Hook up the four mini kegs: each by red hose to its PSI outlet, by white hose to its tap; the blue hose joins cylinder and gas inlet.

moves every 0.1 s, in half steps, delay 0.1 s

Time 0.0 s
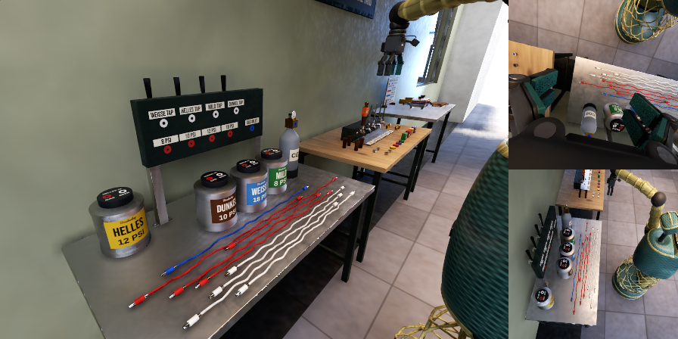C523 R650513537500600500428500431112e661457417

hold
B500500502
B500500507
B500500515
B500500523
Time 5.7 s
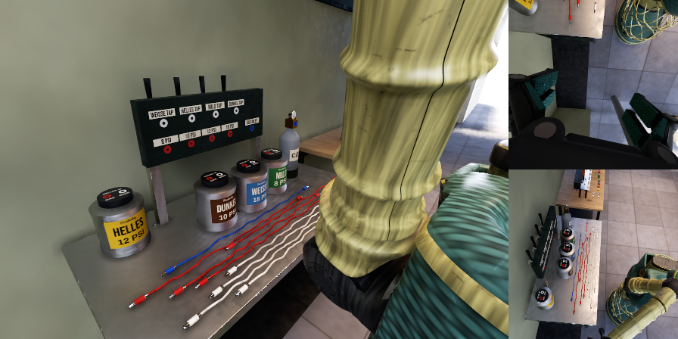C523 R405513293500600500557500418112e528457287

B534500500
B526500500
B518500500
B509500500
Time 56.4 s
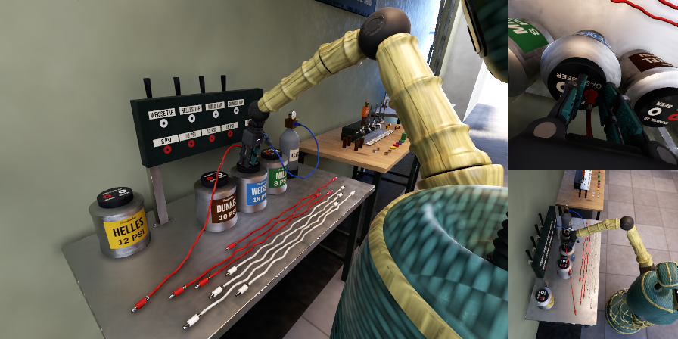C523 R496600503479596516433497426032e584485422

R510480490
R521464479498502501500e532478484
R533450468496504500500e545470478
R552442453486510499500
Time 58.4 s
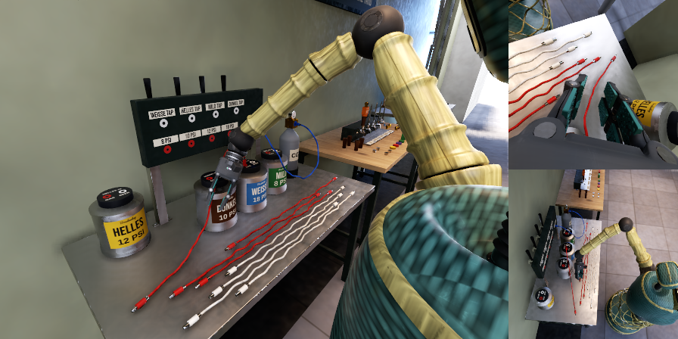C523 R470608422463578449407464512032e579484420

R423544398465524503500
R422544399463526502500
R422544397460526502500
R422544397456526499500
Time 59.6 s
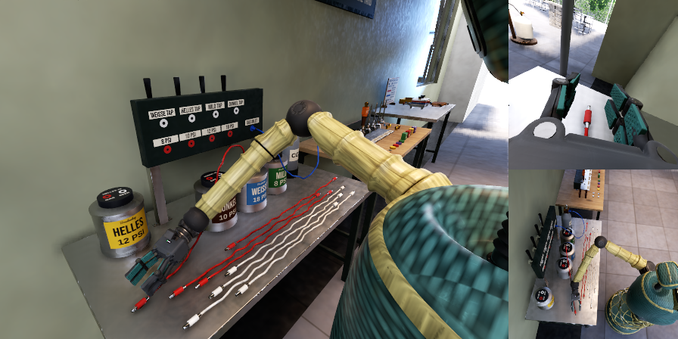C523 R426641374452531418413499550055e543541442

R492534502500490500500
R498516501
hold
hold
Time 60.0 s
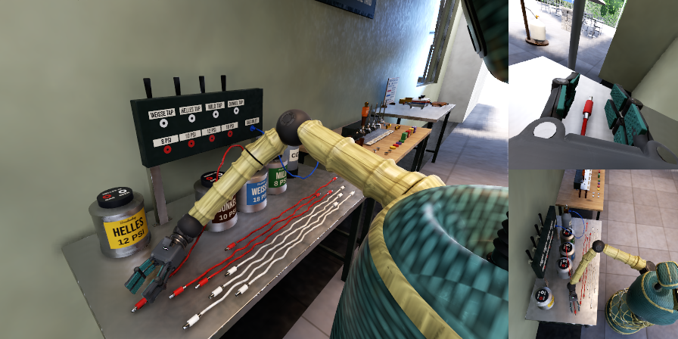C523 R424648374458531414410500544055e535548439

hold
R500506500500504500465
R500514500500508500500
R499520498500508500500
R499522498500506500500
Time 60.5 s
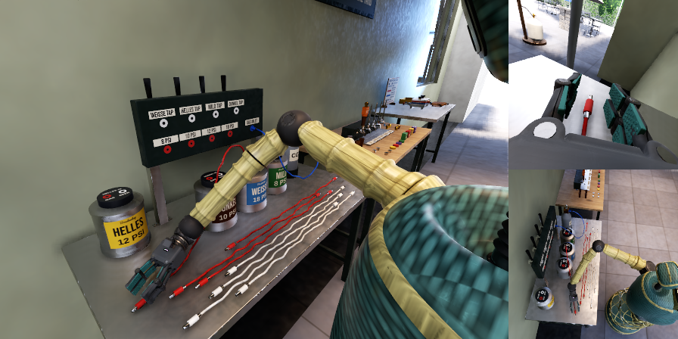C523 R424649374456531416411500546042e536549440

R499522498
R500518500500500500509
R500512500
hold
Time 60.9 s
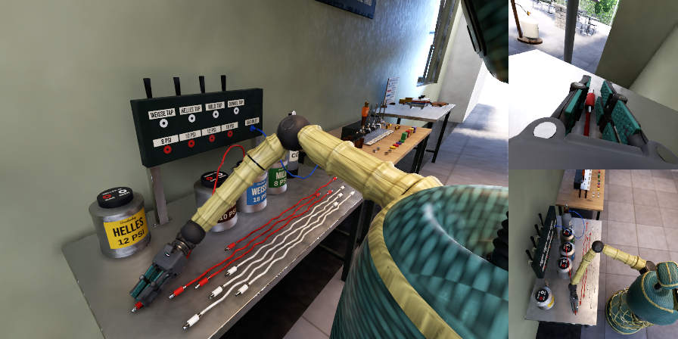C523 R424653374454531417412500548024e536553441

hold
hold
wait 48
R500504500502500499490
R500502500502500499490
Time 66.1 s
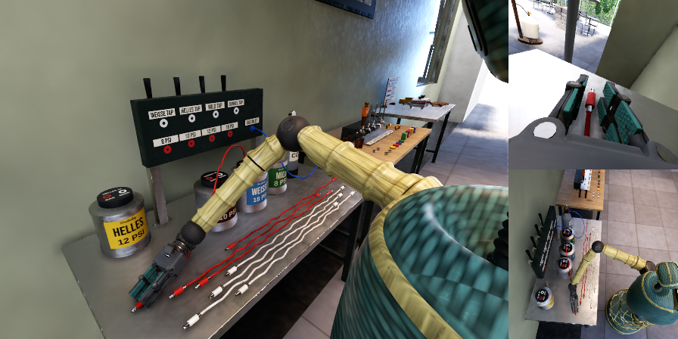C523 R424653374454531417412500548029e536553441

R500504500500500500490
R500502500500500500490
R498502501500502500491
R498502501502502499492
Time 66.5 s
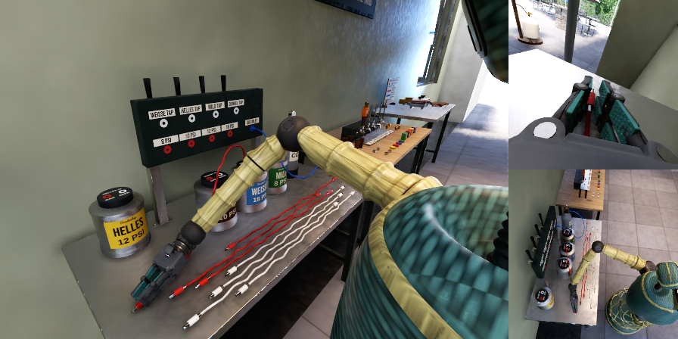C523 R424653374454530417412500548015e536553441

R500502500502500499493
R500502500500500500493
R500502500500500500500
hold
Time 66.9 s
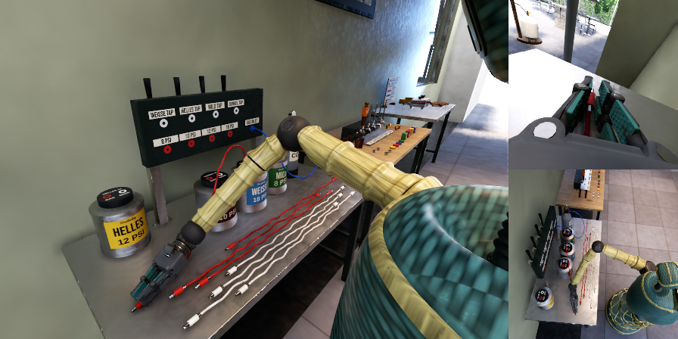C523 R424653374453530417413500549014e536553441

hold
hold
hold
R501492502
R505480504502502499500
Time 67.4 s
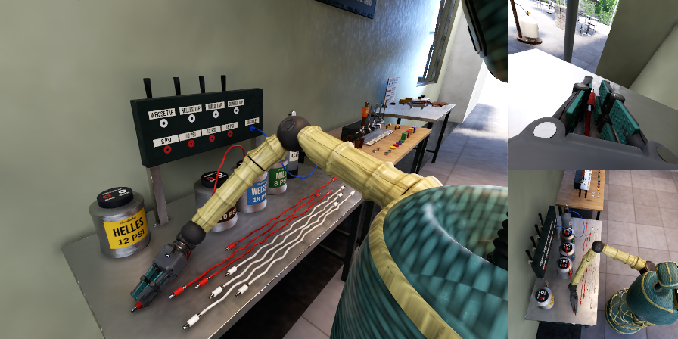C523 R424653374454531417413500549014e536553441

R514460517503506496500
R526444531504512491500
R543434554506522485500
R557430569506530483500
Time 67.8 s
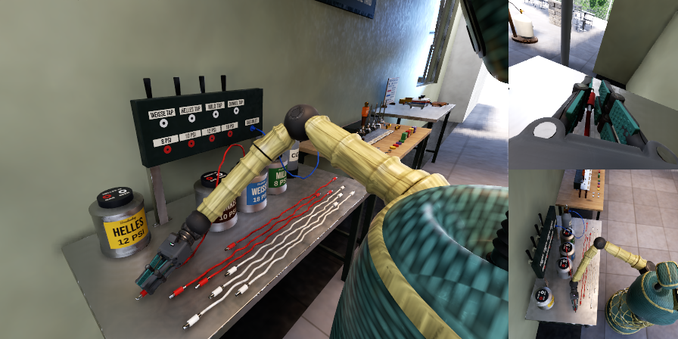C523 R428644379449535421416503555014e542544442

R565430581510534481500
R567434584511534483500
R568434586512536484500
R569432588513536486500
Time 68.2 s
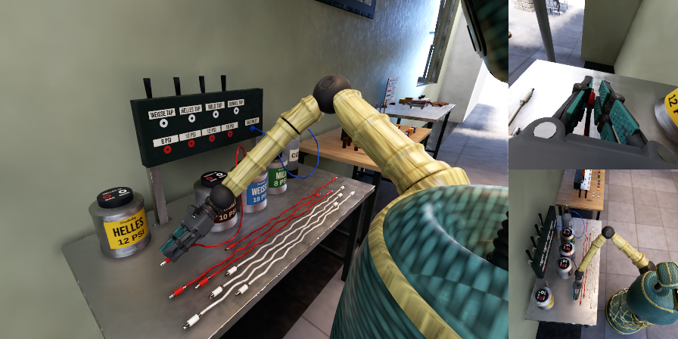C523 R442630396436547439434508575014e563523444

R569432588513536491500
R568432586512536493500
R569432588510536497500
R569432588509538500500
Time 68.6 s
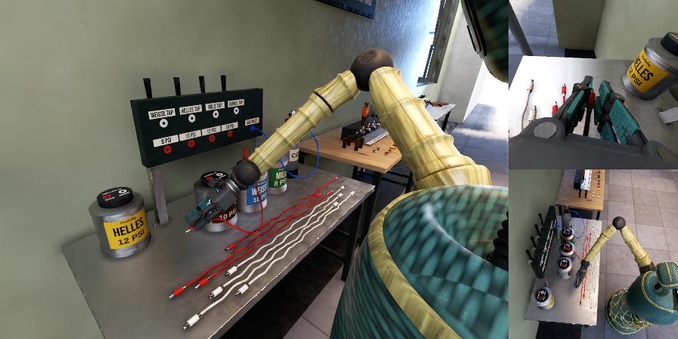C523 R458615415426555462457504590014e589506441

R567432589509538504500
R567432589508538507500
R570432589507538508500
R569432588506538511500
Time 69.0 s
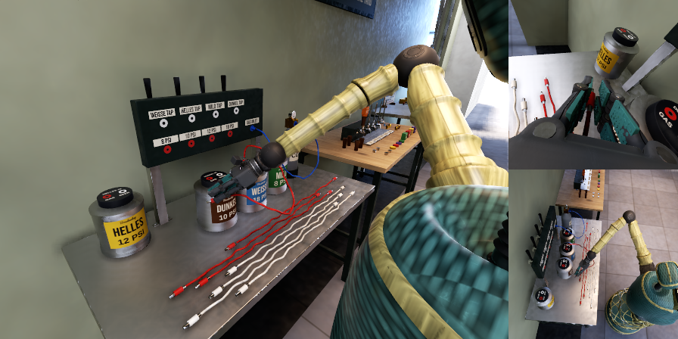C523 R473601434417554488484498599014e619504441

R569430588504538511500
R568430590504538511500
R569430588502538512500
R568430586502538512500
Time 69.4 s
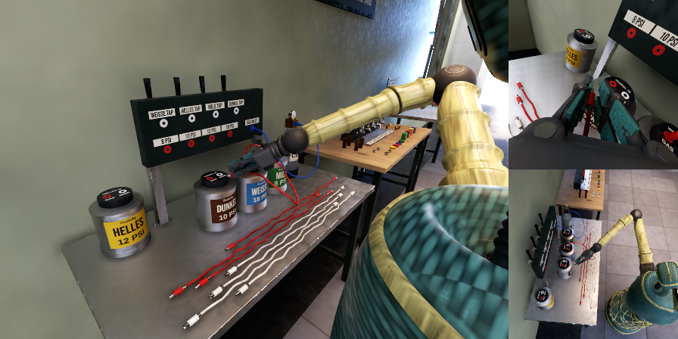C523 R489586453413547513513495599014e649516441

R569430588502536512500
R567430589504536511500
R565432590503536510500
R557436590500536509500
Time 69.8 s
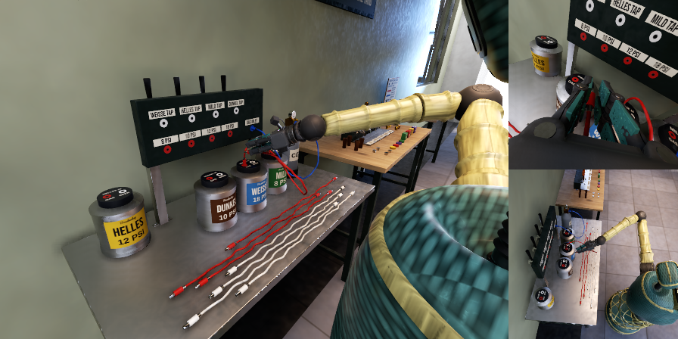C523 R504571471416539537539496592014e670529438

R532448594502536508500
R503462601501534506500
R469482606500530504500
R446494610502524504500
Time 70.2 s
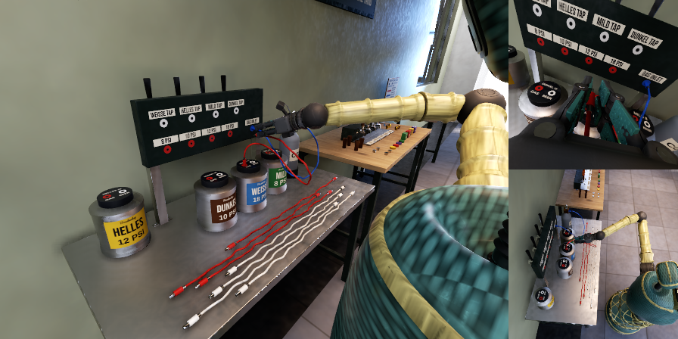C523 R510561492425535557560499580014e673532437

R433506606502518504500
R432516597501510502500
R435528581503504501500
R438536566
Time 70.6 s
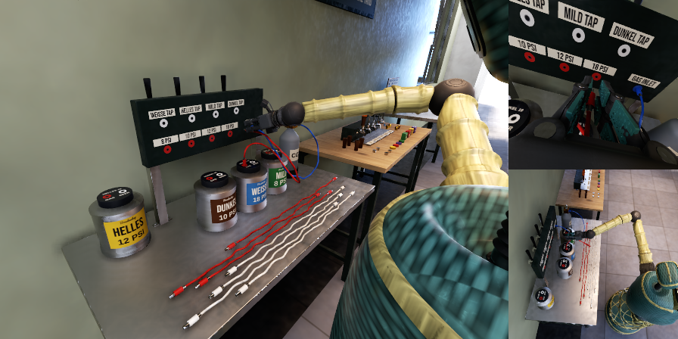C523 R498563514432533565569500573014e654526444

R444544552
R453542540
R466534526
R477522513
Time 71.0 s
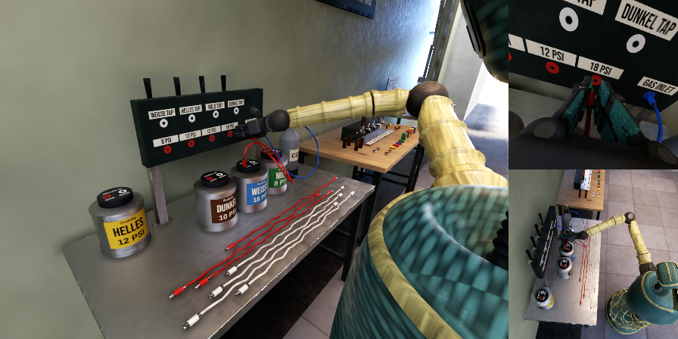C523 R488572525432533565569499572014e640528450

R487510505
hold
hold
hold
